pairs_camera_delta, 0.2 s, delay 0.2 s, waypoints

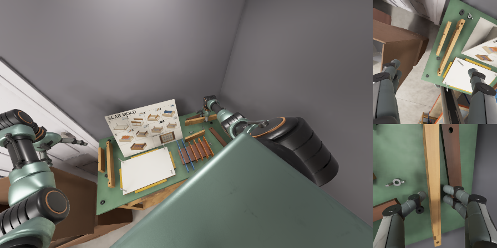R 140 -51 1016, -5 42 91, -27 -88 39, 32, tips 0 -26 146, 12 24 147, -12 24 147. L -565 136 589, 0 60 80, 78 -51 38, 126, tips 0 75 145, 12 -74 147, -12 -74 147. Base. Camera 1686, 0 -60 -80

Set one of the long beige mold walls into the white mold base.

R: position x=+0 y=-1 z=+0 rotation rx=+0.4 ry=-0.4 rz=-0.3 grip=-20 thumb thumb_x=+0 thumb_y=+12 thumb_z=-1 index index_x=+0 index_y=-10 index_z=-1 middle middle_x=+0 middle_y=-10 middle_z=-1 | L: position x=+0 y=+0 z=+0 rotation rx=+0.1 ry=+0.0 rz=+0.0 | base forward=+0 left=+0 turn_left=+0.0
